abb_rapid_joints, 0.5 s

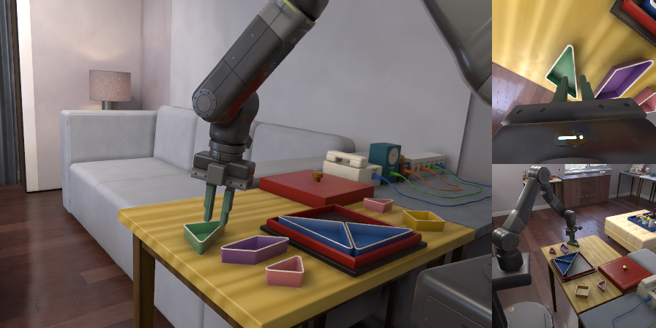R joints -37 51 88 2 35 -101, 519 265 856, 7 7 -99, -69 -71 -11, 22. Torso joints 495. Base. Camera -138 549 1114, 87 -45 -20, -45 -89 6
MoveAbsJ [-36.6,51.1,87.7,1.6,35.1,-100.6], vmax, fine, tool0;
g_MoveTo 22.4;
Set_torso [495.0];
Set_base [0.0,0.0,0.0];

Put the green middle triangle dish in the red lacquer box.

MoveAbsJ [-36.6,53.8,87.5,1.7,32.7,-100.7], vmax, fine, tool0;
